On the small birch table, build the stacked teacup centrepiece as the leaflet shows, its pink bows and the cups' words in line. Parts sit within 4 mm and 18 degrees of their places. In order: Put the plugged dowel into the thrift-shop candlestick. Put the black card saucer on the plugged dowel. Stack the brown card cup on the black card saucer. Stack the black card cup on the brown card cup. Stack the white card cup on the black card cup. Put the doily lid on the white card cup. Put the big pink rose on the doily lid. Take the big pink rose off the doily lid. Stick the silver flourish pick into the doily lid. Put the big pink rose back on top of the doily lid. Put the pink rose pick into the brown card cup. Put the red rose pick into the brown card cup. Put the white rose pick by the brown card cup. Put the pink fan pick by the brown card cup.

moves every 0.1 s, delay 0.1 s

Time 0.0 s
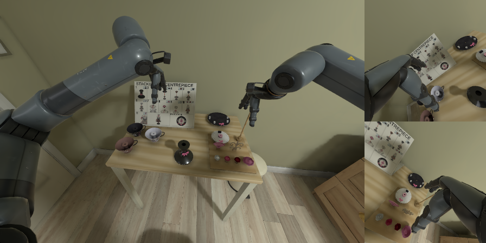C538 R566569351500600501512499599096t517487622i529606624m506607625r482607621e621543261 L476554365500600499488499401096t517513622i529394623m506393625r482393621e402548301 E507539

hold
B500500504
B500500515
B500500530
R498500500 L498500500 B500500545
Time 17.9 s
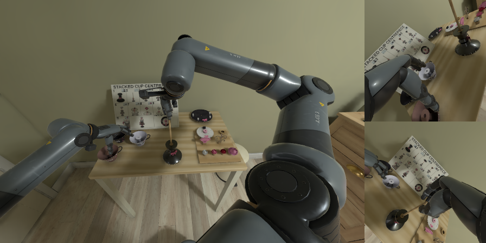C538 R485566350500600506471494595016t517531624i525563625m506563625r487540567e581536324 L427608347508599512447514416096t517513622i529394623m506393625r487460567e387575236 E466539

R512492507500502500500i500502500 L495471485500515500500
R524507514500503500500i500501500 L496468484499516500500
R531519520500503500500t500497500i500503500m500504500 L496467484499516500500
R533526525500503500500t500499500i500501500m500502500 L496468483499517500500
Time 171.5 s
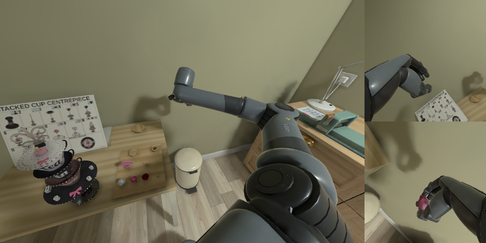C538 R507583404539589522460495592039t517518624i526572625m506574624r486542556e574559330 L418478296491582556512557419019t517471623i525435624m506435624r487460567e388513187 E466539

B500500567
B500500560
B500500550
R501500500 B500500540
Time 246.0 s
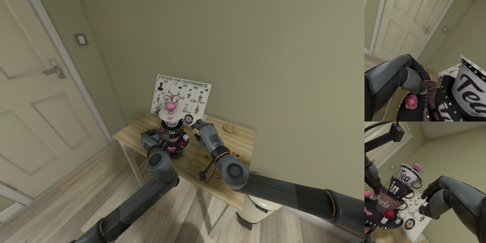C538 R514588346467550580481413546020t517529624i525565625m506565625r487540566e618582262 L470599355524534591597500474000t517462623i524447625m506448624r487458557e423620251 E494539

Lt500498500i500502500m500501500r500499500
Lt500501500i500499500m500499500r500501500
Lt500501500i500499500m500499500r500501500
Lt500502500i500498500m500498500
Lt500502500i500497500m500497500
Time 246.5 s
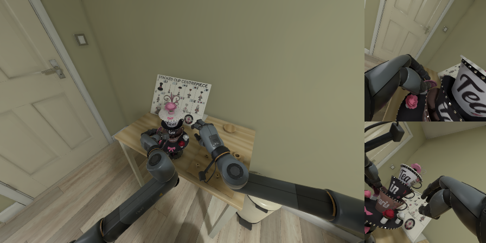C538 R514588346467550580481413546020t517529624i525565625m506565625r487540566e618582262 L470599355524534591597500474002t517465623i524445625m506446625r487458557e423620251 E494539

Lt500505500i501494500m500493500r500500502
Lt500504500i501494500r500501505
Lt500501500m500495500r500501505
Lr500501506
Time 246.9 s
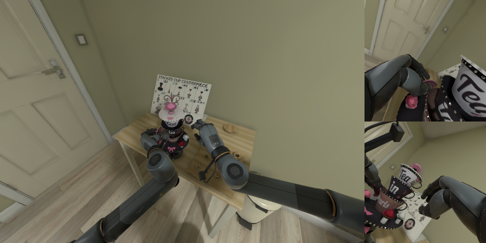C538 R514588346467550580481413546020t517529624i525565625m506565625r487540566e618582262 L470599355524534591597500474013t517469623i525439625m506439625r487459561e423620251 E494539

L499500500t500499500r500501505
hold
L498500500r500500502
hold
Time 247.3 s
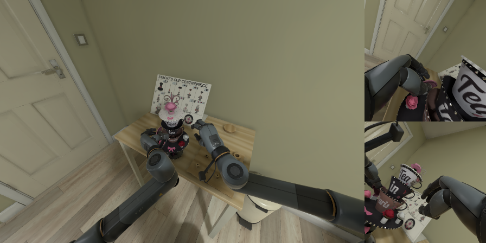C538 R514588346467550580481413546020t517529624i525565625m506565625r487540566e618582262 L469599355524534591597500474013t517468623i525439625m506438625r487460566e423620250 E494539

hold
hold
R517500502t500497500i500503500m500503500 L499499497
R534500504500501500500t500498500i500502500m500502500 L498498493
R540500504t500495500i500505500m500505500 L496495487501500501500
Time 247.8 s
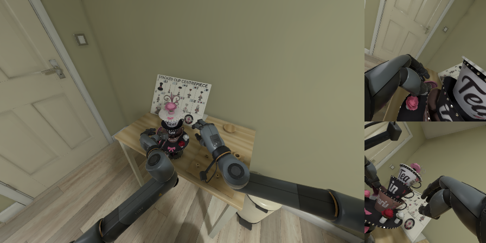C538 R520588346468550580482413546023t517527624i525566625m506566625r487540566e622575257 L469599354525534591597500474013t517468623i525439625m506438625r487460566e423620249 E494539

R536500503t500497500m500503500e514455484 L493493482t500502500i500498500m500498500e489500490
R522500502e507469492 L483494483
R506500502500500500500 L474495486t500502500i500498500m500498500
R500500501 L463497490t500504500i500496500m500496500
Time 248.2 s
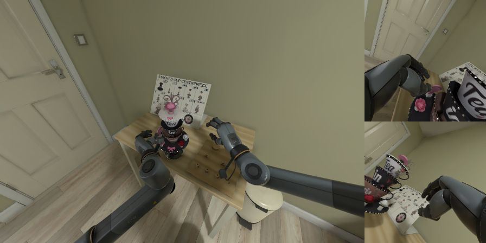C538 R532588348468550580482413546029t517524624i526570625m506570625r487540566e625563253 L463597348524534591597501474016t517469623i525437625m506437625r487460566e416620243 E494539

R500500500 L455499493t500502500i500498500m500498500e470491472
L453500494t500506500i501494500m500495500e468487471
L453500495500500500500t500502500i500498500m500498500e471485471
L457499495t500504500i500496500m500496500e476485472
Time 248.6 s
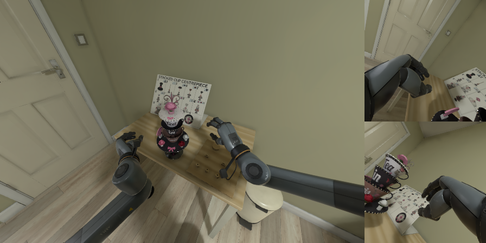C538 R532588348468550580482413546030t517524624i526570625m506570625r487540566e625563253 L444596345525534591596501474025t517474624i525433625m506433625r487460566e403614230 E494539

L464499496e482486477
L480499497e490492487
L494500499
hold
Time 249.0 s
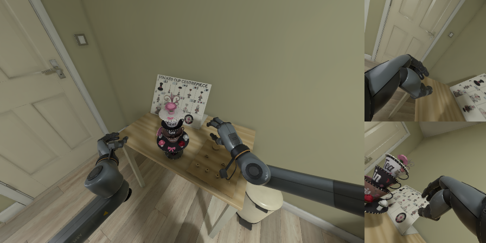C538 R532588348468550580482413546030t517524624i526570625m506570625r487540566e626563253 L432596343525534591596501473030t517476623i526430625m506430625r487460566e398610224 E494539

hold
hold
hold
hold
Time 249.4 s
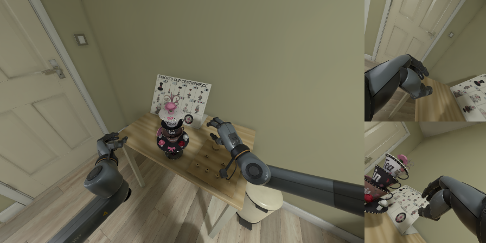C538 R532588348468550580482413546030t517524624i526570625m506570625r487540566e625563253 L432596343524534591597501474030t517476623i526430625m506430625r487460566e398610224 E494539

hold
hold
hold
hold
